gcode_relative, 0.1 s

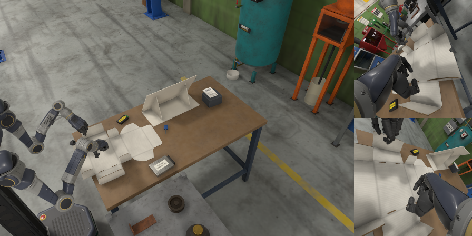R 482 -46 924, 0 -1 -100, 70 72 -1, 12, tips 18 28 106, 17 66 108, 6 43 75, -10 40 66, -22 39 60. L 435 167 927, 20 -5 -98, -36 93 -12, 11, tips 17 -28 107, 18 -66 108, 6 -43 75, -10 -40 66, -21 -39 60. Base. Camera 419 -1184 2186, 34 64 -69, 86 -50 -4

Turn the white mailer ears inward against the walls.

T1 G91 G1 X-0.5 Y-0.1 Z0.0 A0.0 B0.0 C0.0 S12.0
T2 G91 G1 X-15.9 Y-4.5 Z-0.2 A1.5 B-0.6 C-3.5 S10.9
